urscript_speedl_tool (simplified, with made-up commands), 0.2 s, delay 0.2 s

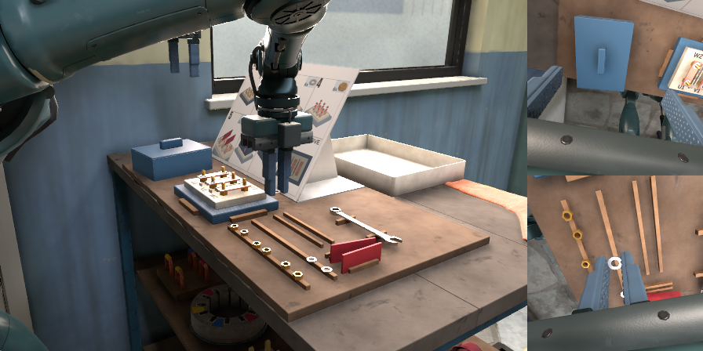R 23 249 707, 0 100 -1, 85 1 52, 15. L -191 90 1098, 0 100 0, 53 0 -85, 110. Base. Camera 355, 0 31 95, 100 0 0

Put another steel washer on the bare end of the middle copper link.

right: speedl(in_tool([0.240, 0.025, -0.001, 0.00, 0.00, 0.00]), a=5)
right: rq_move(230)
left: speedl(in_tool([0.000, 0.000, 0.000, 0.00, 0.00, 0.00]), a=5)
left: rq_move(0)
set_base([0.000, 0.000, 0.00])
